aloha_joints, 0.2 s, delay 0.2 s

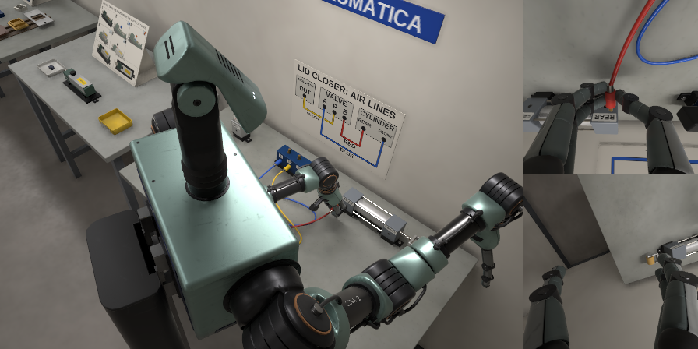R joints 47 -11 68 -9 -115 -85, 622 -146 301, 0 0 -100, 0 100 0, 126, tips 0 -75 146, 12 74 147, -12 74 147. L joints 8 2 87 -1 -76 -76, 537 261 78, 31 5 -95, -24 97 -3, 8, tips 0 13 144, 12 -12 146, -12 -13 146. Torso joints 930. Base. Camera -49 -423 1173, 29 62 -73, 90 -43 -1
[0.136, 0.030, 1.515, -0.023, -1.328, -1.325, 0.07, 0.000, 0.013, 0.144, 0.012, -0.012, 0.146, -0.012, -0.013, 0.146, 0.829, -0.198, 1.178, -0.149, -2.011, -1.487, 1.00, 0.000, -0.075, 0.146, 0.012, 0.074, 0.147, -0.012, 0.074, 0.147, 0.930, 0.000, 0.000, 0.000]

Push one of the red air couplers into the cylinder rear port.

[0.369, 0.014, 1.173, -0.023, -1.419, -1.315, 0.00, 0.000, -0.012, 0.130, 0.012, 0.009, 0.135, -0.012, 0.009, 0.136, 0.825, -0.199, 1.188, -0.150, -2.017, -1.488, 1.00, 0.000, -0.075, 0.146, 0.012, 0.074, 0.147, -0.012, 0.074, 0.147, 0.930, 0.000, 0.000, 0.000]
